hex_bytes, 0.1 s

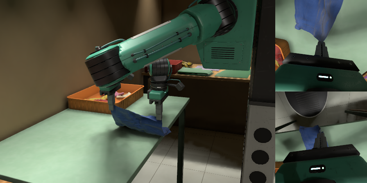R 86 382 1038, 3 100 7, -37 7 -93, 2. L -116 366 1120, 2 100 8, -37 8 -93, 2. Base. Camera 489, 0 26 97, 100 1 0

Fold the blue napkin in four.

8047A77F0756803802F7F7F17A27F275F7EB801F82800800800
